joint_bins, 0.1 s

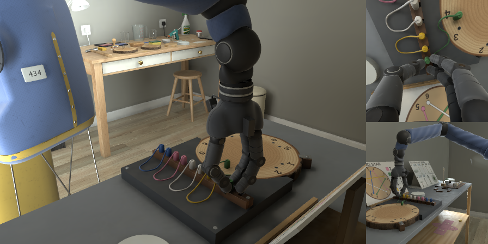R joints 121 28 -121 100 -68 24 106, 792 -132 42, 1 3 -100, 59 81 3, 5, tips 0 -15 177, 15 16 179, -15 9 178. Torso joints 481. Camera 958 -666 397, -43 82 -38, 89 46 -1

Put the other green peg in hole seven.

128 128 128 128 128 128 128 3 128 128 128 128 128 128 128 127 128 128
